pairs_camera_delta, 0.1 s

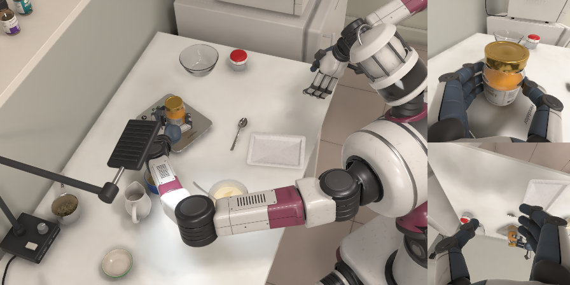R 304 -188 1663, -36 41 84, -11 87 -48, 72, tips 0 -46 145, 23 44 147, 0 44 146, -23 44 147. L -130 -85 1775, 15 -57 81, 99 6 -14, 61, tips 0 46 144, 23 -32 147, 0 -32 147, -23 -33 147. Camera 1379, -7 -63 -77

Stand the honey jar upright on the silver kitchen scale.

R: position x=+0 y=+0 z=+0 grip=+1 thumb thumb_x=+0 thumb_y=+0 thumb_z=+0 index index_x=+0 index_y=+1 index_z=+0 middle middle_x=+0 middle_y=+0 middle_z=+0 ring ring_x=+0 ring_y=+1 ring_z=+0 | L: position x=+1 y=+4 z=+5 rotation rx=+0.0 ry=+0.0 rz=+0.0 grip=-14 thumb thumb_x=+0 thumb_y=-38 thumb_z=-9 index index_x=+0 index_y=+22 index_z=-6 middle middle_x=+0 middle_y=+21 middle_z=-6 ring ring_x=+0 ring_y=+22 ring_z=-6
